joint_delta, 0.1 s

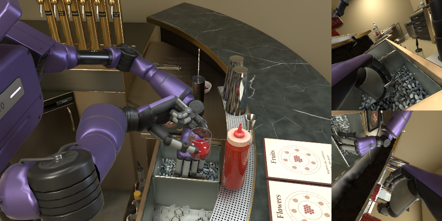R joints 107 4 -109 114 -161 76 -148, 749 148 1170, 91 -22 -36, 24 97 0, 74, tips 27 29 218, 42 129 219, 11 129 219, -18 75 98, -39 73 89. L joints 61 53 -84 79 132 -58 -87, 672 336 758, -9 -25 -96, -3 97 -25, 30, tips 26 -54 218, 42 -110 220, 11 -110 219, -17 -70 115, -37 -68 104. Torso joints 517. Camera 790 -718 1926, -14 80 -59, 99 15 -3

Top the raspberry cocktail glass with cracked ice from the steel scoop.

R500500500500500500500485t501531494i498485497m499485496r500501500l501499501 L500500500500500500500499t500500500i500500500m500499500r500500500l500500499
